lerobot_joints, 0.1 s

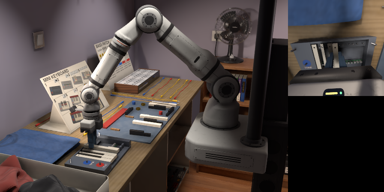R joints -21 43 104 0 32 -159, 558 191 59, 0 0 -100, 0 -100 0, 15. Torso joints 518. Base. Camera -66 1389 718, 30 -90 -32, -95 -32 0
{"j1.pos": -21.1, "j2.pos": 43.2, "j3.pos": 104.1, "j4.pos": -0.2, "j5.pos": 32.5, "j6.pos": -158.9, "grip.pos": 14, "t1.pos": 518.2, "forward.pos": 0.0, "left.pos": 0.0, "turn_left.pos": 0.0}

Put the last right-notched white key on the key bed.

{"j1.pos": -21.1, "j2.pos": 43.6, "j3.pos": 104.0, "j4.pos": -0.2, "j5.pos": 32.3, "j6.pos": -158.9, "grip.pos": 0, "t1.pos": 518.2, "forward.pos": 0.2, "left.pos": 0.0, "turn_left.pos": 0.0}
